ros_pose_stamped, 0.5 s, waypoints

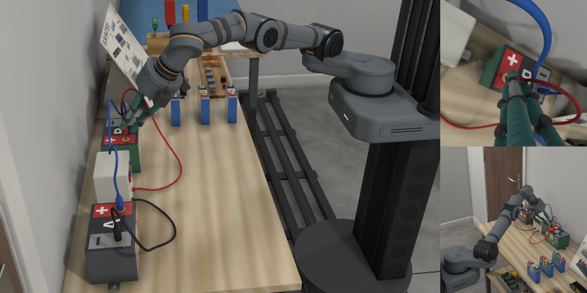R 763 126 143, 52 -21 -83, 78 -26 56, 19. Base. Camera 670 1262 777, -11 -84 -53, -99 13 1
pose: {position: {x: 0.7626, y: 0.1259, z: 0.1428}, orientation: {x: 0.778, y: 0.555, z: 0.158, w: 0.250}}
gripper: {position: 0.0186}
base: {forward: 0.0000, left: 0.0000, turn_left: 0.000}

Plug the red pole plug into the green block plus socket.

pose: {position: {x: 0.7626, y: 0.1259, z: 0.1288}, orientation: {x: 0.778, y: 0.556, z: 0.152, w: 0.250}}
gripper: {position: 0.0000}
